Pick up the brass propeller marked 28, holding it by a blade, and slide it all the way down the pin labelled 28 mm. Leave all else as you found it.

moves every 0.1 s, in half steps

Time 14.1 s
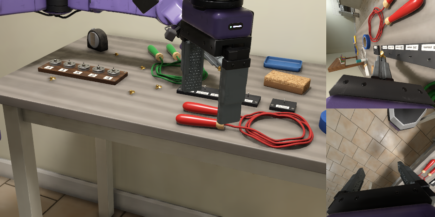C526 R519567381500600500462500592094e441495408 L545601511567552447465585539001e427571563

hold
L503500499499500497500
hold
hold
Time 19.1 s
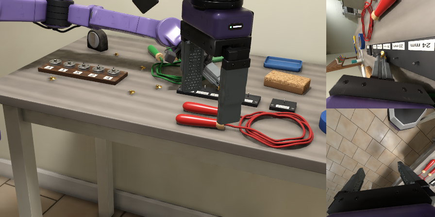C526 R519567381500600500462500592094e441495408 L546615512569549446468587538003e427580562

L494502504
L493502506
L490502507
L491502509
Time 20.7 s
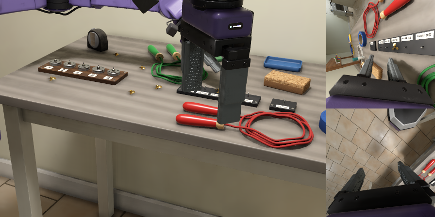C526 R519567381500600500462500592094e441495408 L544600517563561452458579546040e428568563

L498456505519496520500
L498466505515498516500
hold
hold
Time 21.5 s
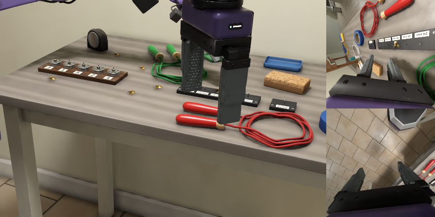C526 R519567381500600500462500592094e441495408 L544595518557570458451571551040e431559560

hold
hold
hold
hold
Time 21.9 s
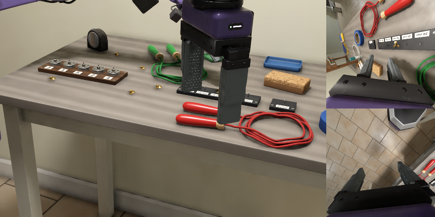C526 R519567381500600500462500592094e441495408 L544595517558570458451571551040e431559560

done
